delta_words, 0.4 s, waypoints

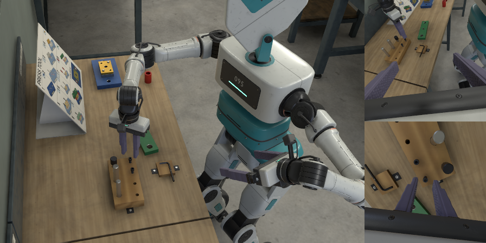R -116 1130 1061, 0 100 0, -94 0 34, 35. L 232 939 856, -53 57 63, 80 7 60, 128. Base. Camera 1220, 4 68 74, 100 -6 0

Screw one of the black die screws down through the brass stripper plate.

R down 29 tipaway 0 B500500500
